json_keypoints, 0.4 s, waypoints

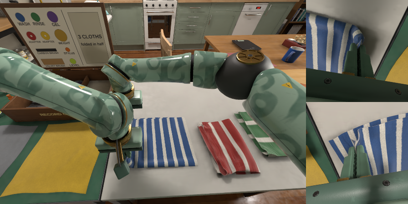R 522 92 818, 0 -2 -100, 5 -100 2, 2. L 377 83 818, 2 -1 -100, -6 100 -1, 3. Base. Head 0 46. Camera 220 0 1216, 70 0 -72, 0 -100 0
{"right": {"points": [522.3, 93.9, 938.3, 521.8, 103.1, 818.2, 523.0, 80.8, 818.5]}, "left": {"points": [374.8, 84.9, 937.5, 376.5, 94.6, 817.3, 377.8, 72.0, 817.7]}, "base": [0.0, 0.0, 0.000], "head": [0.000, 0.800]}

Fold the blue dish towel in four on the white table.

{"right": {"points": [524.5, 69.8, 954.1, 524.0, 80.0, 834.1, 525.1, 60.0, 834.1]}, "left": {"points": [376.9, 61.3, 954.5, 377.7, 71.6, 834.5, 378.9, 51.6, 834.5]}}
